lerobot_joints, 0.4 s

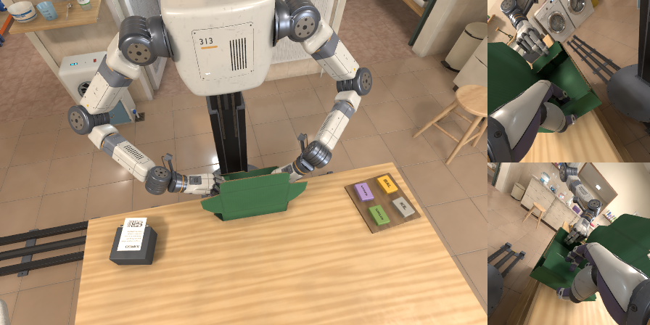R joints -2 49 -39 111 94 -45 -78, 302 -103 879, 2 37 -93, 3 93 37, 48, tips 15 11 124, 24 83 126, 6 65 122, -10 41 66, -21 40 59. L joints 3 45 -41 111 66 -58 -59, 314 139 840, 1 -1 -100, 3 100 -1, 5, tips 15 -33 124, 23 -53 125, 6 -54 123, -10 -43 54, -22 -42 50. Torso joints 846. Base. Camera 804 -64 1762, -56 8 -82, 19 98 -4
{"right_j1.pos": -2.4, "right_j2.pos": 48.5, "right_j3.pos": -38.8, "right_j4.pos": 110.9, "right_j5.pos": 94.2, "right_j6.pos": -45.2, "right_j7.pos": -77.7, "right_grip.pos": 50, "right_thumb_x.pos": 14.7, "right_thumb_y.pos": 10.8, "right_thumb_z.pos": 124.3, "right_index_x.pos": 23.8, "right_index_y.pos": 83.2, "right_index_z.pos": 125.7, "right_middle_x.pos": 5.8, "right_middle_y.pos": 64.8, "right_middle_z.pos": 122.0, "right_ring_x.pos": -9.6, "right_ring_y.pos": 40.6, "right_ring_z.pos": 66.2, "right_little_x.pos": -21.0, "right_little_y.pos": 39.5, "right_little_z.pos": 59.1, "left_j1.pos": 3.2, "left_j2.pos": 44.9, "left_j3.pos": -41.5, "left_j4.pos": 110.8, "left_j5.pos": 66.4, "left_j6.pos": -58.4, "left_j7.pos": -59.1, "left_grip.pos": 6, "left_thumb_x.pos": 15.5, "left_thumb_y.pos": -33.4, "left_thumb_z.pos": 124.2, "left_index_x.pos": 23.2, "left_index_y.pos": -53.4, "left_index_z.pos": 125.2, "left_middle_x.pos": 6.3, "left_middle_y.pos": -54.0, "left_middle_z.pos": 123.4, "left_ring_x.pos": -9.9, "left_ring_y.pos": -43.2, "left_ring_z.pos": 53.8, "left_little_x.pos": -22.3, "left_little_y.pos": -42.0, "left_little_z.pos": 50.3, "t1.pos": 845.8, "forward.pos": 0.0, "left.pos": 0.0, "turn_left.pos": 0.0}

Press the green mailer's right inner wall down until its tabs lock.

{"right_j1.pos": -2.1, "right_j2.pos": 48.0, "right_j3.pos": -38.8, "right_j4.pos": 110.9, "right_j5.pos": 94.6, "right_j6.pos": -45.3, "right_j7.pos": -77.6, "right_grip.pos": 55, "right_thumb_x.pos": 14.9, "right_thumb_y.pos": 10.0, "right_thumb_z.pos": 124.3, "right_index_x.pos": 23.8, "right_index_y.pos": 83.2, "right_index_z.pos": 125.7, "right_middle_x.pos": 5.8, "right_middle_y.pos": 73.3, "right_middle_z.pos": 123.9, "right_ring_x.pos": -9.7, "right_ring_y.pos": 40.6, "right_ring_z.pos": 66.3, "right_little_x.pos": -21.1, "right_little_y.pos": 39.6, "right_little_z.pos": 58.8, "left_j1.pos": 3.0, "left_j2.pos": 44.6, "left_j3.pos": -41.7, "left_j4.pos": 108.9, "left_j5.pos": 67.5, "left_j6.pos": -58.2, "left_j7.pos": -60.4, "left_grip.pos": 0, "left_thumb_x.pos": 15.8, "left_thumb_y.pos": -44.4, "left_thumb_z.pos": 121.1, "left_index_x.pos": 22.1, "left_index_y.pos": -48.1, "left_index_z.pos": 123.2, "left_middle_x.pos": 6.0, "left_middle_y.pos": -51.4, "left_middle_z.pos": 122.4, "left_ring_x.pos": -9.8, "left_ring_y.pos": -42.8, "left_ring_z.pos": 56.4, "left_little_x.pos": -21.9, "left_little_y.pos": -42.0, "left_little_z.pos": 50.5, "t1.pos": 845.6, "forward.pos": 0.0, "left.pos": 0.0, "turn_left.pos": 0.0}
